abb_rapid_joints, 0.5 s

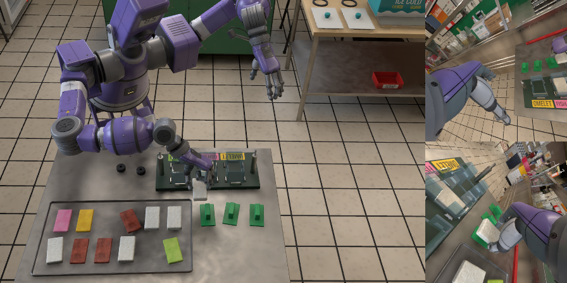R joints 122 28 -82 92 68 -60 -1, 623 -3 925, 33 -17 -93, 46 89 0, 26, tips 14 18 125, 15 74 125, 6 44 67, -10 41 59. L joints 20 123 39 105 107 -70 35, 500 294 1132, 0 0 -100, -100 0 0, 96, tips 15 12 123, 21 -106 124, 4 -106 125, -13 -107 122. Torso joints 315. Base. Camera 1419 -445 2019, -61 37 -70, 50 87 3
T_ROB_R: MoveAbsJ [122.5,28.1,-82.5,92.4,68.3,-60.1,-1.4], vmax, fine, tool0;
T_ROB_R: g_MoveTo 25.8;
T_ROB_R: Set_thumb [14.5,18.1,124.6];
T_ROB_R: Set_index [14.9,74.2,125.2];
T_ROB_R: Set_middle [6.2,43.6,67.2];
T_ROB_R: Set_ring [-9.8,41.2,59.4];
T_ROB_L: MoveAbsJ [20.3,123.0,39.0,104.5,106.6,-70.1,35.3], vmax, fine, tool0;
T_ROB_L: g_MoveTo 96.0;
T_ROB_L: Set_thumb [15.0,12.0,123.1];
T_ROB_L: Set_index [21.1,-105.7,124.2];
T_ROB_L: Set_middle [4.0,-106.2,125.3];
T_ROB_L: Set_ring [-12.6,-106.9,121.5];
Set_torso [315.1];
Set_base [0.0,0.0,0.0];

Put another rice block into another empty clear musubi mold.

T_ROB_R: MoveAbsJ [124.8,11.5,-82.5,89.6,62.2,-66.4,12.3], vmax, fine, tool0;
T_ROB_R: g_MoveTo 10.8;
T_ROB_R: Set_thumb [14.4,23.8,124.0];
T_ROB_R: Set_index [16.0,69.2,124.8];
T_ROB_R: Set_middle [6.2,43.6,67.1];
T_ROB_R: Set_ring [-9.8,41.2,59.3];
T_ROB_L: MoveAbsJ [20.3,122.9,39.0,104.6,106.6,-70.0,35.3], vmax, fine, tool0;
Set_base [0.1,0.1,0.0];
